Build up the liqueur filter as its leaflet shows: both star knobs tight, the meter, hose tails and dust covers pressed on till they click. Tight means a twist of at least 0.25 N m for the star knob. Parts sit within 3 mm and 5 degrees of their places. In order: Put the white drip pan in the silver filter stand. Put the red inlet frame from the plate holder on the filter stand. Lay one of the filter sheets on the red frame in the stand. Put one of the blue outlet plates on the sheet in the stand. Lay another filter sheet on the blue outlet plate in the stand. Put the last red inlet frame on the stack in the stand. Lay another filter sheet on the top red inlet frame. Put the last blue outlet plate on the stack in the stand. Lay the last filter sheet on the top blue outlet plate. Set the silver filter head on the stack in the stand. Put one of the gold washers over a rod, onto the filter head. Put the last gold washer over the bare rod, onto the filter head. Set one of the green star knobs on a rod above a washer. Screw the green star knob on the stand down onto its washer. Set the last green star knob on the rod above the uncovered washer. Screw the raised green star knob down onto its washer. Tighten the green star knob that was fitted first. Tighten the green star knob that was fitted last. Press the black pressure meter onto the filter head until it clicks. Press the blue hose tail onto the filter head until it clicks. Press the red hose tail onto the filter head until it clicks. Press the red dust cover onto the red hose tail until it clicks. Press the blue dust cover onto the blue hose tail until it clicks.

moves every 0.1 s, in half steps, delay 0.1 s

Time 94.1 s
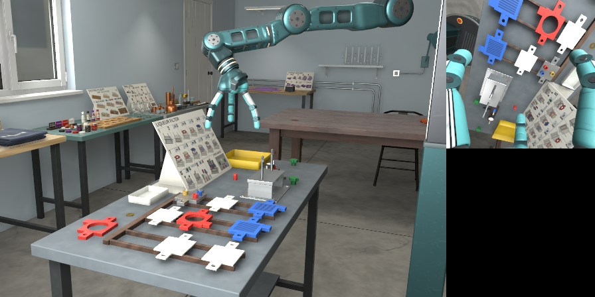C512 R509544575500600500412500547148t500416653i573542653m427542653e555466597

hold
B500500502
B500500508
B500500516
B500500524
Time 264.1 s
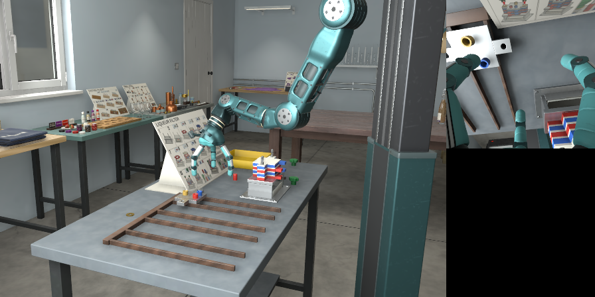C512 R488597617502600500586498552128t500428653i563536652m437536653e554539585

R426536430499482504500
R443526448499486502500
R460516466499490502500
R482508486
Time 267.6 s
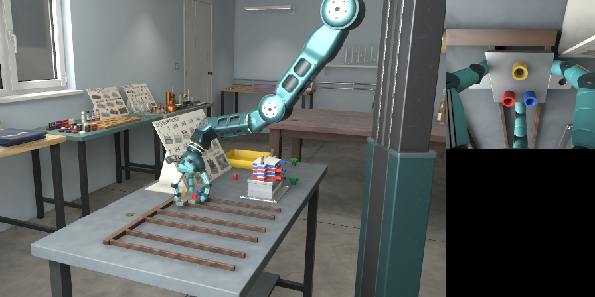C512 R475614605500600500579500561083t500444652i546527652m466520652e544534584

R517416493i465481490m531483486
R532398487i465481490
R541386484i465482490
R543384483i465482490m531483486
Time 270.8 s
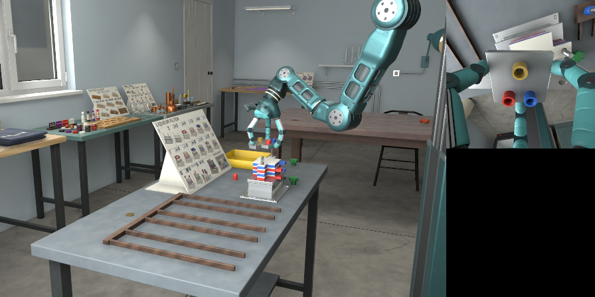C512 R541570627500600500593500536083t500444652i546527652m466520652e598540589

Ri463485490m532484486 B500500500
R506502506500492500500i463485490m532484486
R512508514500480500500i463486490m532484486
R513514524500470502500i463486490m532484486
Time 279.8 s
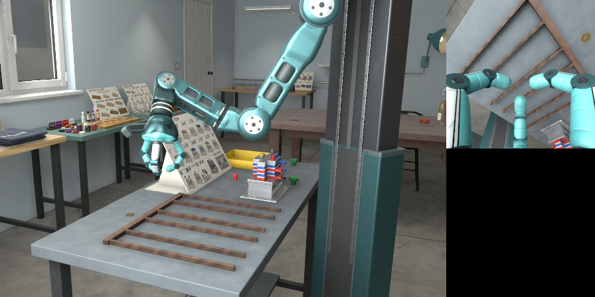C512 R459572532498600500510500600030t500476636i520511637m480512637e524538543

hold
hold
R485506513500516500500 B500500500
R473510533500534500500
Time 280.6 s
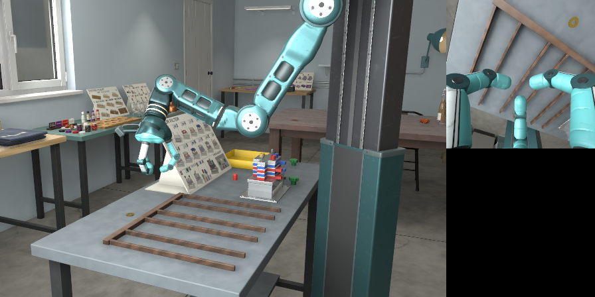C512 R450576545500600500551500586030t500476636i520511637m480512637e521536548

R423530594501598501500
R428530593501596501500
R437526582501584501500
R446520568503570503500
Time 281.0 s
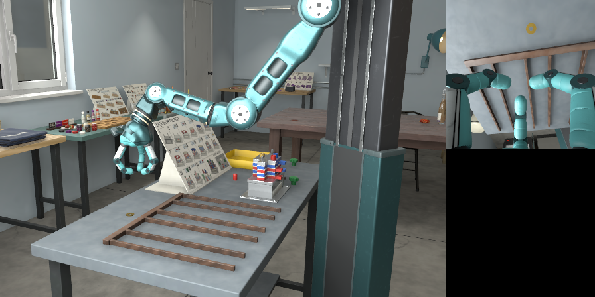C512 R435583564501600499594499533030t500476636i520511637m480512637e513530553

R461512549503550503500
R474508531503532503500
R487504515501516501500
R496502504501506501500
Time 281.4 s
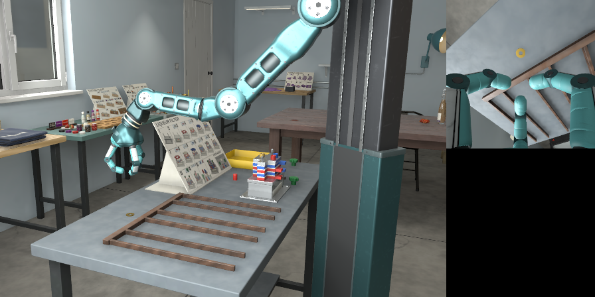C512 R427585574500600500600500501030t500476636i520511637m480512637e508525555

hold
hold
hold
R500508500e500508500
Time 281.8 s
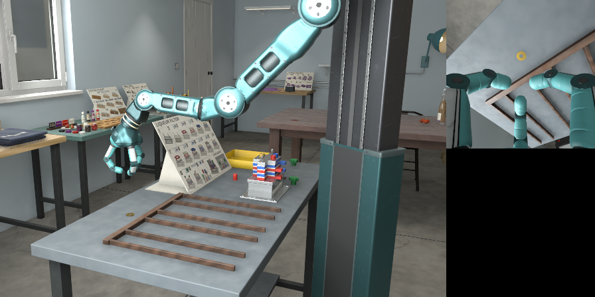C512 R427585574500600500600500500030t500476636i520511637m480512637e508525555

R500522500e500522500
R500538500e500536500
R500550500e500542500
R500552500e500542500
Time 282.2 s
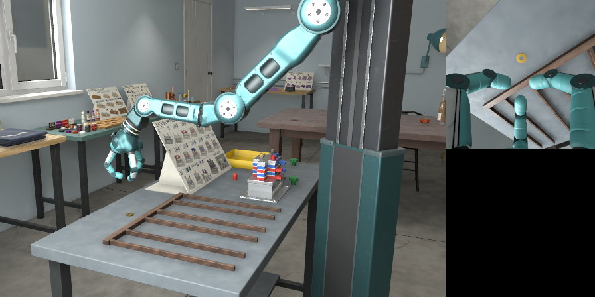C512 R427593574500600500600500500030t500476636i520511637m480512637e508532555

R500546500e500542500
R500542500e500542500
R500538500e500542500
R500540500e500542500
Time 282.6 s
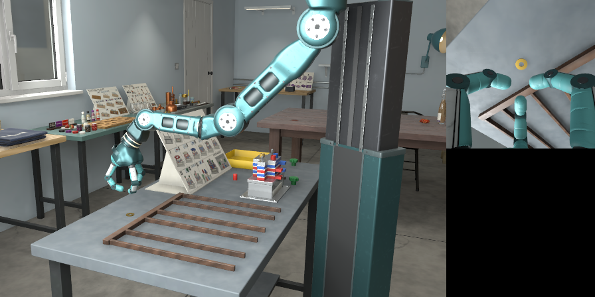C512 R427602574500600500600500500030t500476636i520511637m480512637e508541555

R500540500e500542500
R500536500e500542500
R500526500e500540500
hold
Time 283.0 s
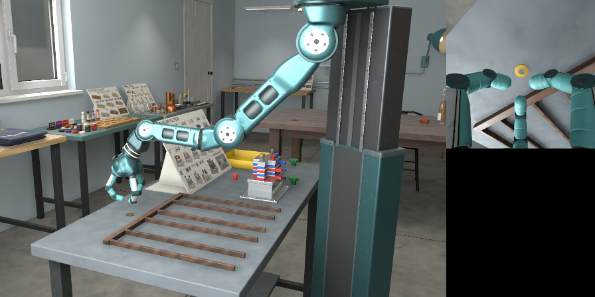C512 R427609574500600500600500500030t500476636i520511637m480512637e508547555

hold
hold
hold
hold
R501522501
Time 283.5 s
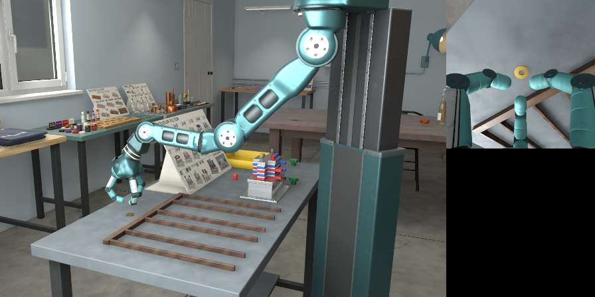C512 R427610574500600500600500500030t500476636i520511637m480512637e508550555

R501542501
R503550500
R501542501
R501532501
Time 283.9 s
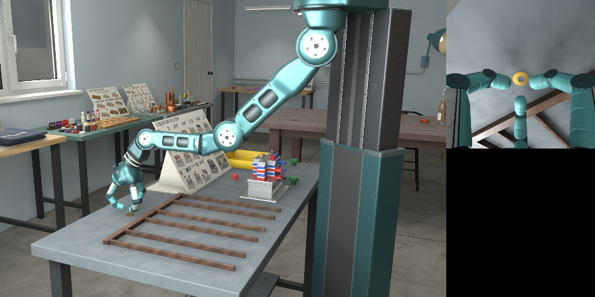C512 R427618574500600500600500500030t500476636i520511637m480512637e507549555

R501518501
R500508500
hold
hold
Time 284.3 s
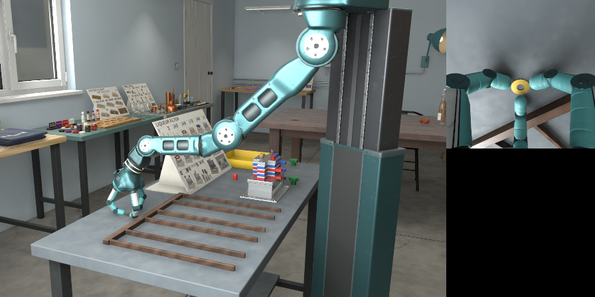C512 R427621574500600500600500500030t500476636i520511636m480512636e507549556

Rt500502500i498499500m502499500
Rt500505500i496498500m504498500
hold
Rt500504500i496498500m504498500
Rt500503500i496498500m504498500
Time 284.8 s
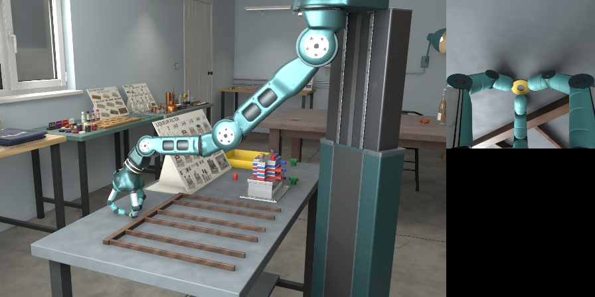C512 R427621574500600500600500500022t500481636i516510636m483510636e507549556

Rt500499500i499500500m501500500
Rt500501498i496498497m503498497
Rt500502498m504497497
hold
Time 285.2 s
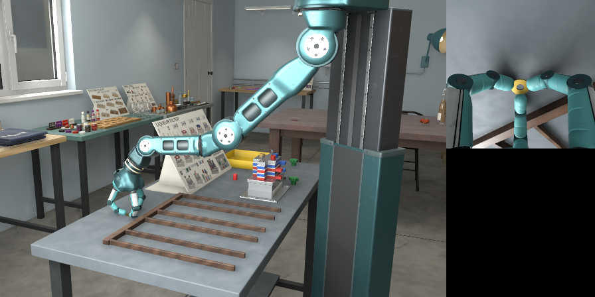C512 R427621574500600500600500500022t500481636i516509636m483510636e507549556

hold
R501496499
R502486496
R498474483500498500500
R496468466500494500500
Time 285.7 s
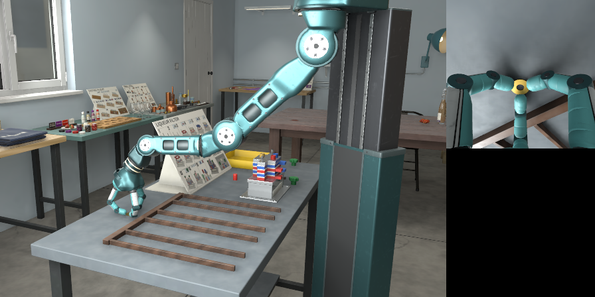C512 R427619574500600500600500500022t500481636i516509636m483510636e508550555

R493460442500488500500
R491456422500484500500
R489452407499480499500
R486448404499480499500
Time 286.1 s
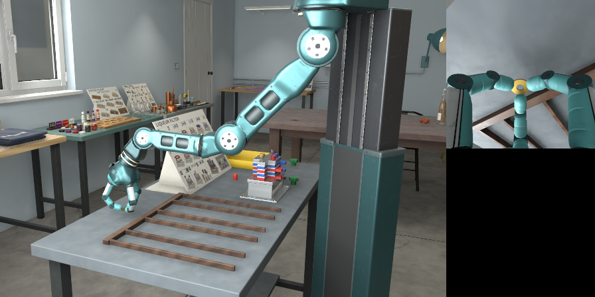C512 R426611560499600500600501510022t500481636i516509636m483510636e508552548

R487452412500482500500
R491460425500484500500
R493470444499488499500
R495480464499492499500
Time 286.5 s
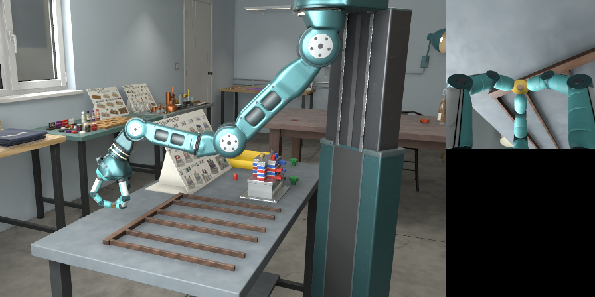C512 R424602544499600501598500521022t500481636i516509636m483510636e507551543

R498490483
hold
hold
hold
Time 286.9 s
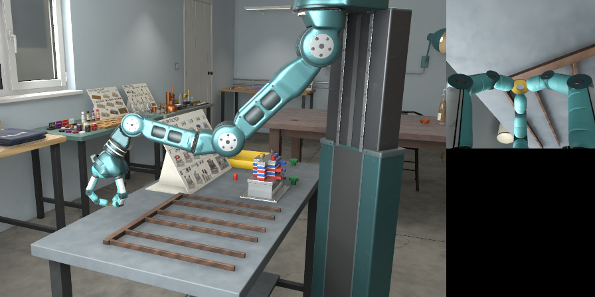C512 R423599539500600500597500525022t500481636i516509636m483510636e505550541

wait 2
B496500502
B489500505
B480500510
B471500515
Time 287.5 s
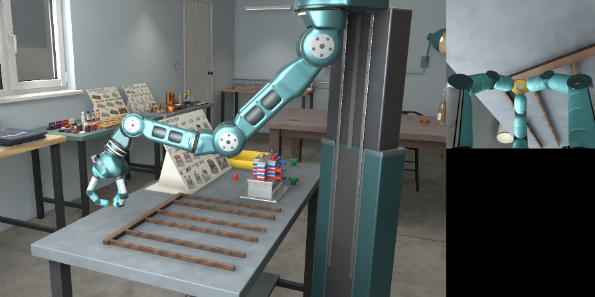C512 R425600540500600500597500525022t500481636i516509636m483510636e509550543

B463499519
B456499523
R502500499 B449499525
B443499527
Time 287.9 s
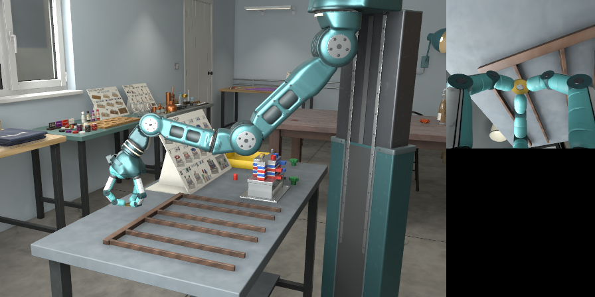C512 R437599540500600500595500530022t500481636i516509636m483510636e520550546

B439498530
B435498532
B431498532
B429498533
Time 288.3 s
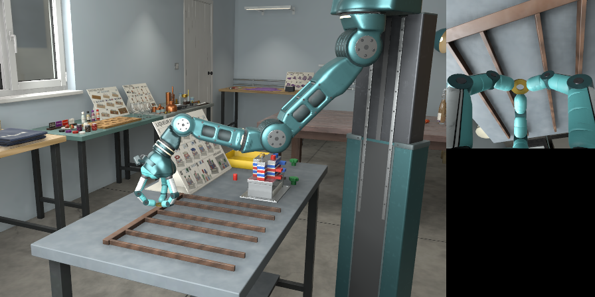C512 R463600542500600500592500539022t500481636i516509636m483510636e548550558

B427497535
B427497535
B428498533
R500500500 B430498531
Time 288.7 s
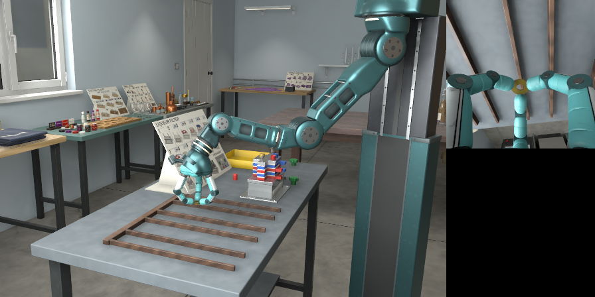C512 R490599547500600500587500549022t500481636i516509636m483510636e572550572

B432498532
B437498531
B441498528
B447498524
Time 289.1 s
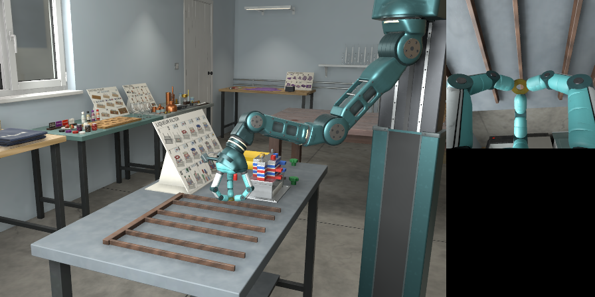C512 R511599554500600500583500556022t500481636i516509636m483510636e588550583

B453499521
B460499517
R496502499 B468499515
R497502499 B476499511
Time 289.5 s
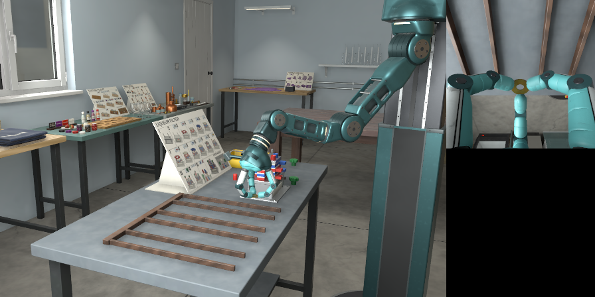C512 R529599562500600500579500562022t500481636i516509636m483510636e605550597

B484500506
hold
B499500497
B501500487
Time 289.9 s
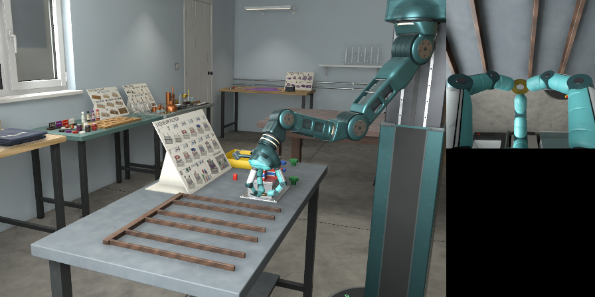C512 R534599564500600500578500563022t500481636i516509636m483510636e608550600

B500500475
R499498503i497498499m504497497 B500500463
R500498506 B500500452
B500500442
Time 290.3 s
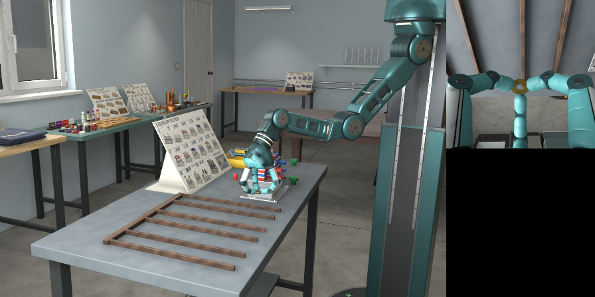C512 R528599576500600500583500556022t500481636i516509636m483510636e604550607

R499500503 B500500434
Rt500501499i498498499m503498498 B500500429
Ri498498499 B500500424
Ri498498499m502498498 B500500421
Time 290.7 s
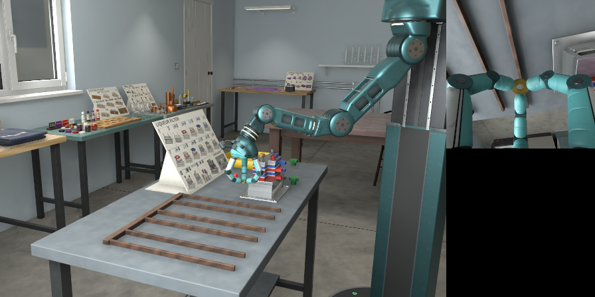C512 R518599606500600500592500539022t500481636i516509637m484509636e599550622

Rm502498498 B500500420
Ri498498498m502498498 B500500421
R500500500i498498498m502498498 B500500423
Ri498498498m502498499 B500500428
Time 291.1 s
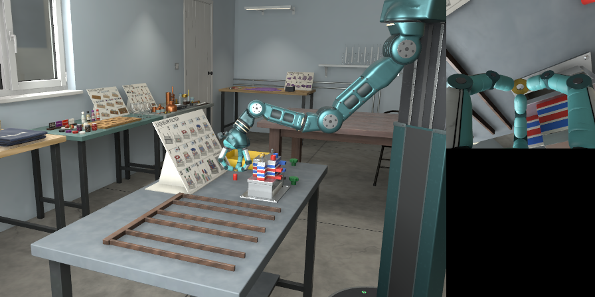C512 R515599643500600500599500516022t500481636i516509637m484510636e597550639

Rm502498499 B500500434
Rm502498499 B500499442
R500500497m502498498 B500499452
Ri498498498m502497498 B500499462
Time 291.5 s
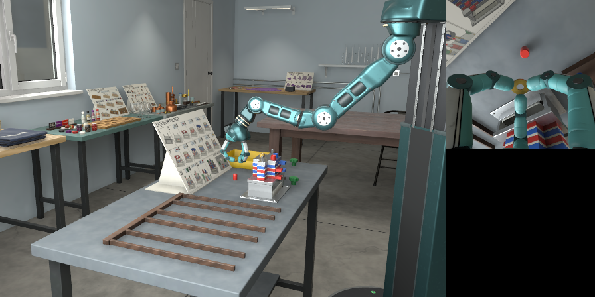C512 R518599673500600500600500498022t500481636i516509637m484510636e598550652

Rt500502499i498498498m503497498 B500499473
R499500497i498498498m503497499 B500499485
R500500496i497498499m503497499
Ri497498498m503497498
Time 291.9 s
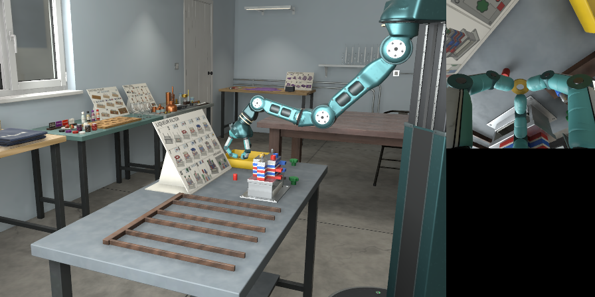C512 R521599683500600500600500491022t500481636i516509636m484509636e599550656

Ri497497498m503497498
Ri497497498m503497498
Ri497497498m503497498
hold
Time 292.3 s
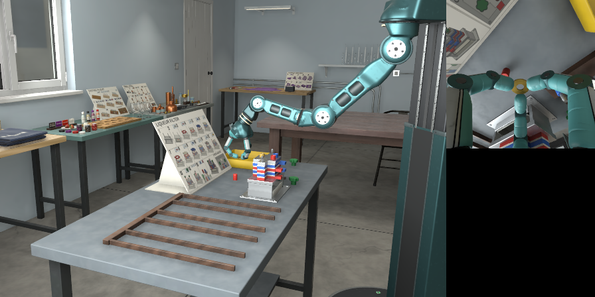C512 R521600682500600500600500491022t500481636i516509637m484509636e599550656

Ri497497498m503497498
Ri497497498m503497498
Ri497497497m503497497
Ri497497497m503497497
R501498498 B500500500
R506486480500490500500
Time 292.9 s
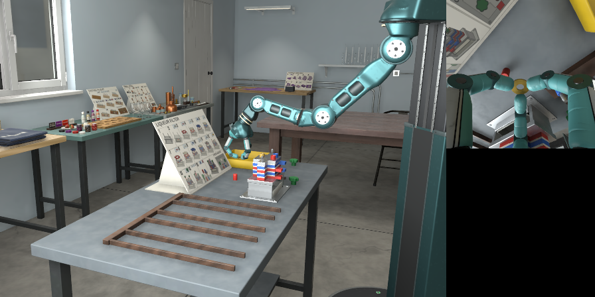C512 R521599682500600500600500491022t500481636i516509636m484509636e599550656

R512472456500480500500
R518454428500468500500
R525442407500458500500
R528438392500450500500
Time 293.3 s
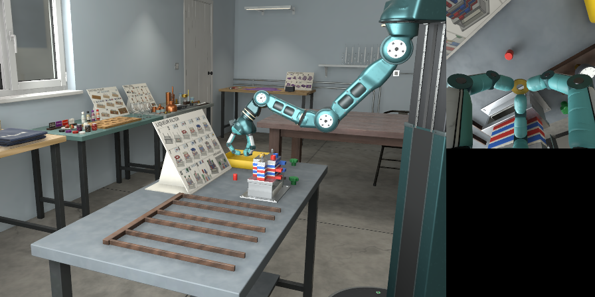C512 R524591668499600500599501512022t500481636i516509636m484509636e602554651

R530442384499446497500
R532454381499444497500
R532466376499440497500
R534480373498440499500
